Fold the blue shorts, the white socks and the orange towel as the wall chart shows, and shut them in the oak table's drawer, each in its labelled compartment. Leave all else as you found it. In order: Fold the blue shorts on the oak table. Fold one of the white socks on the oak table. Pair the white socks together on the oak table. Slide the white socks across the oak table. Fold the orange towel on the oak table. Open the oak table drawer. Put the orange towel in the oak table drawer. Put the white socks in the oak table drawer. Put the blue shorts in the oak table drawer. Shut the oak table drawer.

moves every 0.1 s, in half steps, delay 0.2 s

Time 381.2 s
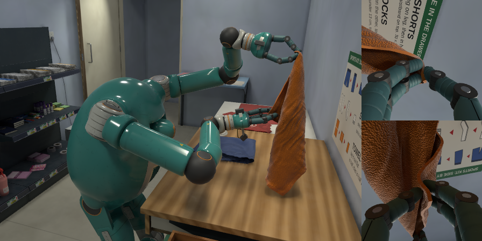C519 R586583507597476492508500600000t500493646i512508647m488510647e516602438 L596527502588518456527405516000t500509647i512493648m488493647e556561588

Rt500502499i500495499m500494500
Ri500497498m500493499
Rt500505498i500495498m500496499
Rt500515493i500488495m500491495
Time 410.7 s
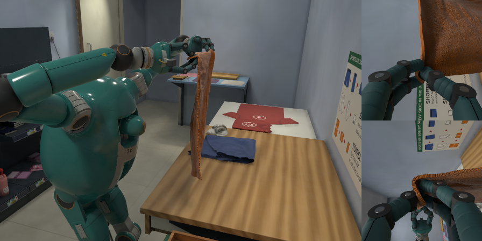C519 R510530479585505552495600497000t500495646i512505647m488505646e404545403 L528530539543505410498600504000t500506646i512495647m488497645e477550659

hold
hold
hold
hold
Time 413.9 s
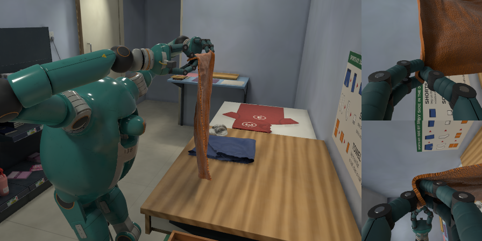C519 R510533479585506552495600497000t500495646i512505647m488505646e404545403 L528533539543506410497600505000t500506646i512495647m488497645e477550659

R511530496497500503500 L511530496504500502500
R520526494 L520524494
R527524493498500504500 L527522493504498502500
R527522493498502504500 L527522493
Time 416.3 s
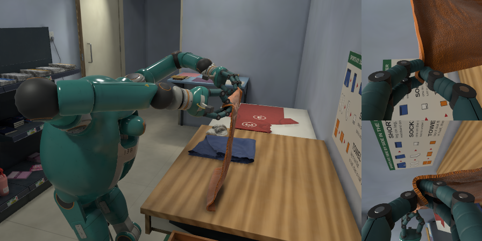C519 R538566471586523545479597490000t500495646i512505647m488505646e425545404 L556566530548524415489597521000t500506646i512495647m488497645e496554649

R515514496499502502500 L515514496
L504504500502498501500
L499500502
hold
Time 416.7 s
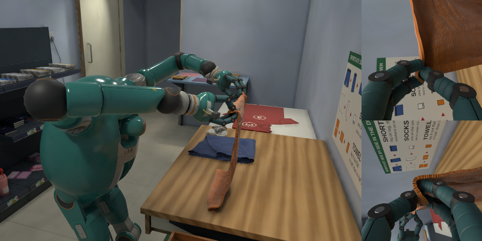C519 R542570470587526543477597488000t500495646i512505647m488505646e429545404 L560569529548526416487597522000t500506646i512495647m488497645e500555647

hold
hold
hold
hold
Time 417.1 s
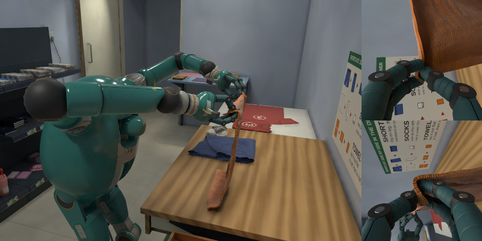C519 R542570470587526543477597488000t500495646i512505647m488505646e429545404 L560569529549526417487597523000t500506646i512495647m488497645e500555647

hold
L500500500
hold
hold
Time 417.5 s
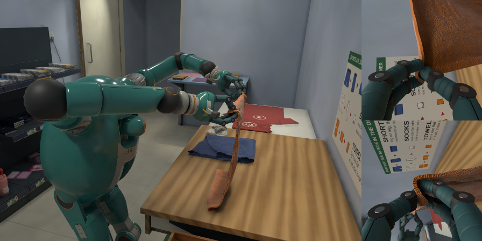C519 R542570470587526543477597488000t500495646i512505647m488505646e429545404 L560569529549526417487597523000t500506646i512495647m488497645e500555647

hold
hold
hold
hold
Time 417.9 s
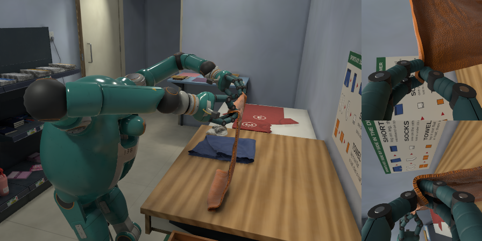C519 R542570470587526543477597488000t500495646i512505647m488505646e429545404 L560569529549526417487597523000t500506646i512495647m488497645e500555647

hold
hold
hold
hold
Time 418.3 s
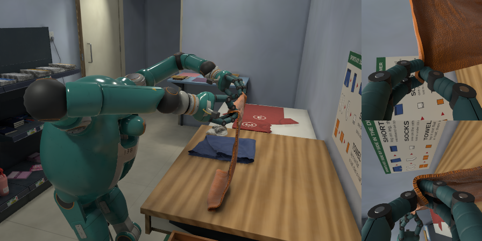C519 R542570470587526543477597488000t500495646i512505647m488505646e429545404 L560570529549526417487597523000t500506646i512495647m488497645e500555647

hold
R512514497498500504500 L513514495502500501500
R526528492498502505500 L526528492503498503500
R533536491498504505500 L535536491505496504500
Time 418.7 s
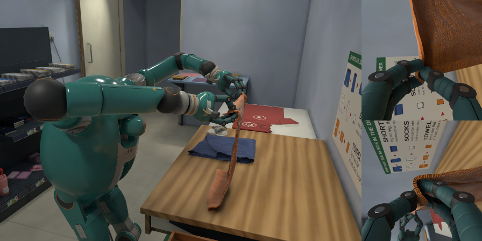C519 R542570470587526543477597488000t500495646i512505647m488505646e429545404 L560570529549526417487597523000t500506646i512495647m488497645e500555647

R534536489498504505500 L533534491505496502500
R531532490498502505500 L533534491505498502500
R530532492498502505500 L531532490505498504500
R531534490498504505500 L531532490505498504500
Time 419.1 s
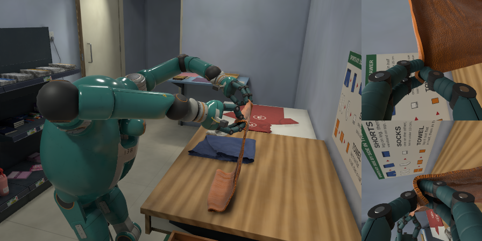C519 R549577468586530540473595487000t500495646i512505647m488505646e435546405 L567577527550530419484595526000t500506646i512495647m488497645e504557643

R531536490498504505500 L532534492505496502500
R531534490498502505500 L533534491505496502500
R531534490498502505500 L533534491505496502500
R531534490498504505500 L530534492505498504500
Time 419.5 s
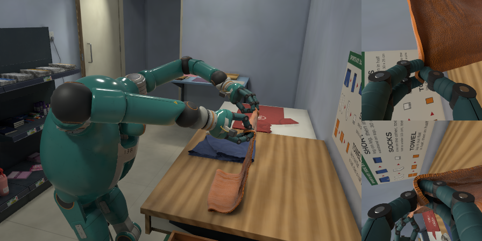C519 R556585466586535538468594486000t500495646i512505647m488505646e442547407 L574585525551534421481594529000t500506646i512495647m488497645e508559639

R531536490498504505500 L530534492505498504500
R531532490498502505500 L533532491505496502500
R531532490498502505500 L533534491505496502500e515504476
R531532490498504504500 L530534492505498502500
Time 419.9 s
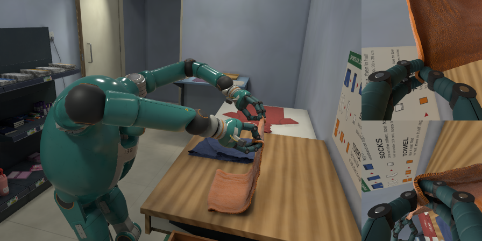C519 R562591464585538536465592485000t500495646i512505647m488505646e448549410 L580591523551538423479593531000t500506646i512495647m488497645e513562634

R531534490498504505500 L531530490504498502500
R531540490498504505500 L533538491505496504500
R533530491498502505500 L533532491505496504500
R531534490498502505500 L532532492505496502500
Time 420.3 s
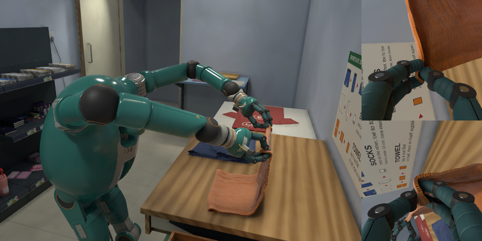C519 R569600461584543533460590484000t500495646i512505647m488505646e455550413 L587600521552542425476591535000t500506646i512495647m488497645e516563628

R531530490498504505500 L532532492505498502500
R531538490498504505500 L530536492505498504500
R533532491498502505500 L531534490505496502500
R531536490498502505500 L533534491505496502500
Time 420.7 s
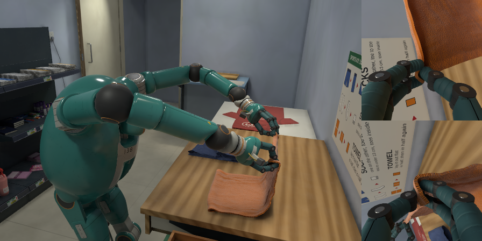C519 R575606460583546531457589484000t500495646i512505647m488505646e462550418 L593606519552546428473589537000t500506646i512495647m488497645e520566622

R528530491498504504500 L532530492504496502500
R516520494498502504500 L520520496502498501500
R506506496
hold
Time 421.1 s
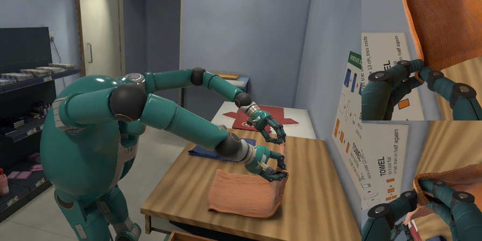C519 R583614458582550529453587484000t500495646i512505647m488505646e469551425 L600614517553550431470587540000t500506646i512495647m488497645e523570616

hold
hold
hold
hold
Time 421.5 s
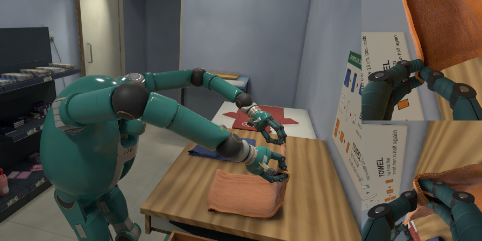C519 R583614457582550529453587483000t500495646i512505647m488505646e471550426 L601614517553550431470587540000t500506646i512495647m488497645e523570615

hold
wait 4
B508500500
B522500500
L505504498501500503500 B536500500
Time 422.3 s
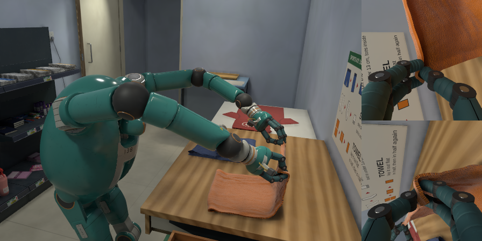C519 R583614457582550529453587483000t500495646i512505647m488505646e470550426 L601614517553549431470587540000t500506646i512495647m488497645e523570615

B543500500
B539500500
B525500500
hold
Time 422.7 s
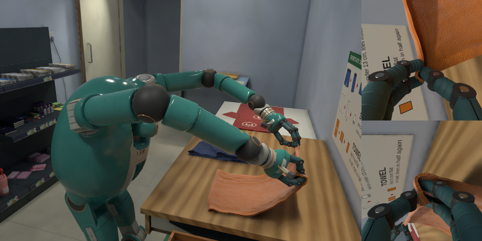C519 R598615453581550529452586483000t500495646i512505647m488505646e483551423 L616615512552550431469586540000t500506646i512495647m488497645e536570611

hold
hold
L502502501
hold
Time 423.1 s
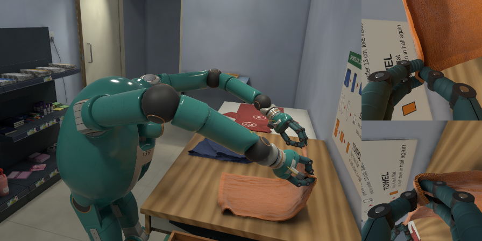C519 R601614452582550529453587483000t500495646i512505647m488505646e489550421 L619614512553550431470587540000t500506646i512495647m488497645e542570609

hold
hold
hold
hold
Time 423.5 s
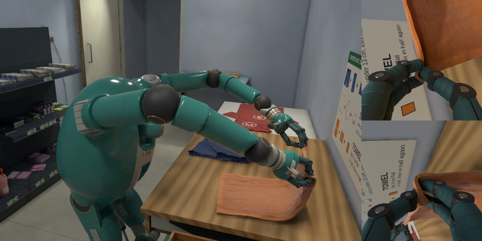C519 R601614452582550529453587483000t500495646i512505647m488505646e489550421 L619615511552550431469586540000t500506646i512495647m488497645e542570610

hold
R500500500 L500500500
hold
hold
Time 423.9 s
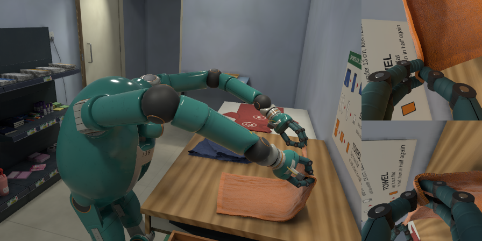C519 R601614452582550529453587483000t500495646i512505647m488505646e489550421 L619614511552550431469586540000t500506646i512495647m488497645e542570610

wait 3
R501502498 L502502501
R508510497499502502500 L508510497502498501500
R518522495498504504500 L513522495504496502500
R521526492498504504500 L518528495503496503500
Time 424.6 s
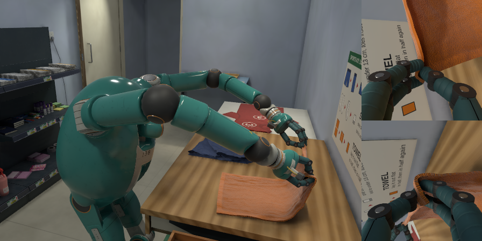C519 R601614452582550529453587483000t500495646i512505647m488505646e489550421 L619614511552550431469587540000t500506646i512495647m488497645e542570609

R521528492498504504500 L520528494503496503500
R521526492498504504500 L520526494504496502500
R520526494498504504500 L519526493504496502500
R520526494498504504500 L518526495504496502500
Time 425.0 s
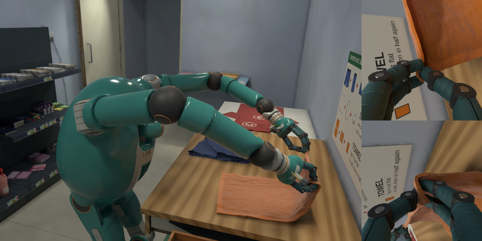C519 R605620451581552526450585484000t500495646i512505647m488505646e494552426 L623620510553553434467585541000t500506646i512495647m488497645e543573605

R521528492500504504500 L519526493504496502500
R521528492500504504500 L520528494503496503500
R519528491498506504500 L519528493501496503500
R519528493498506504500 L518526495502496501500
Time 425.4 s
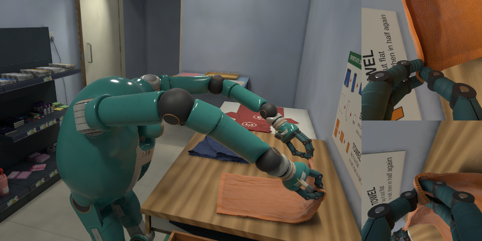C519 R610625449580555524447584484000t500495646i512505647m488505646e499555432 L626625509554555437465584542000t500506646i512495647m488497645e545576600

R520526494498504504500 L518524495504494502500
R520526496499504502500 L518526495
R518526495499504502500e511536509 L518526495502496501500
R518528495500506500500e510538507 L518526495502494501500
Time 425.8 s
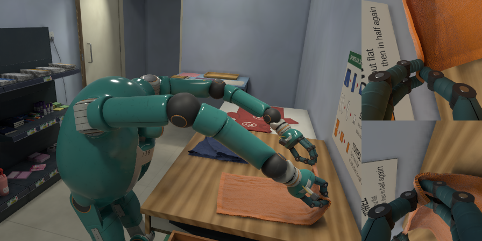C519 R614631448579557521444582486000t500495646i512505647m488505646e504560439 L630631507555557439462582542000t500506646i512495647m488497645e546581595

R519526493500506500500e511536514 L516522494502494501500
R518528495499504502500e512538517 L515526496502496501500
R518524495499504502500e510540518 L517526497502496501500
R518526495500506500500e511542520 L517526497502494501500
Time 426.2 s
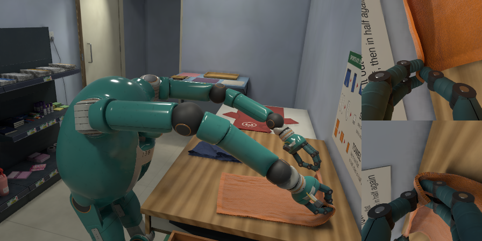C519 R618637447580558518443582488000t500495646i512505647m488505646e506568442 L634637506557558442459581542000t500506646i512495647m488497645e546585589

R519526493500506500500e510546522 L516522494502494501500
R518530495499504502500e509554524 L516526494501494503500
R518524495500504500500t500526484e505552522 L518522495
R510514498e502534514 L510514498500498500500
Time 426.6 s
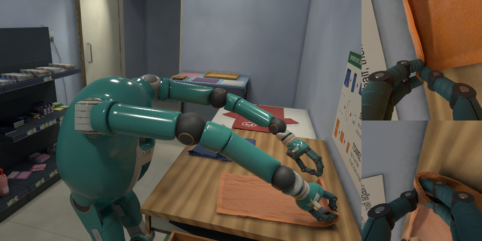C519 R622643446580559515442581489000t500495646i512505647m488505646e508577446 L637643505558560445457580542000t500506646i512495647m488497645e545589583

R503506499500502500500e499512506
Re499500502
hold
hold
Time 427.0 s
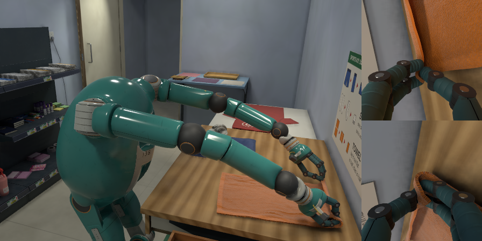C519 R624647445580559514442581490000t500495646i512505647m488505646e509584449 L639646505558560446456580541000t500506646i512495647m488497645e545592578

hold
hold
R501498498
hold
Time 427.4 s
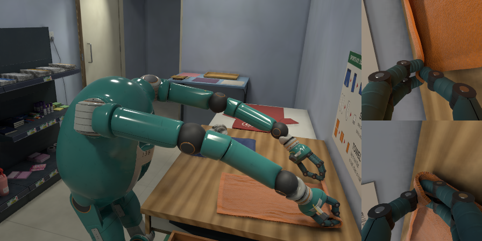C519 R624646445580559513442581491000t500495646i512505647m488505646e509584449 L639646505559560446456580541000t500506646i512495647m488497645e545592578

hold
hold
B501500500
B508501500
B520502500
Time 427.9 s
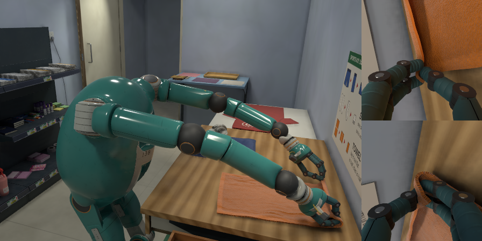C519 R625646445580559513442581491000t500495646i512505647m488505646e509585450 L639646505559560446456580541000t500506646i512495647m488497645e545592578

B526502500
B521501500
hold
hold
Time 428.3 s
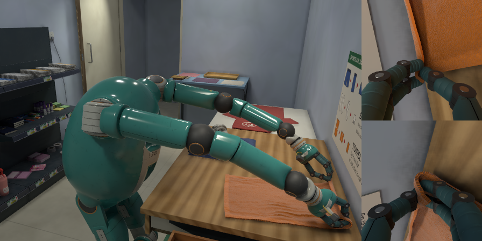C519 R633647443580559513442581491000t500495646i512505647m488505646e516584448 L647646503559560446456580541000t500506646i512495647m488497645e551592577

hold
hold
hold
hold
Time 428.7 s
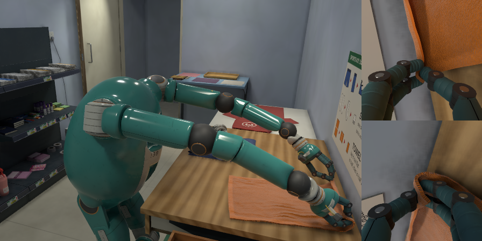C519 R633645443580559513442581491000t500495646i512505647m488505646e518584448 L647645503559560446456580540000t500506646i512495647m488497645e554592576

hold
hold
hold
hold
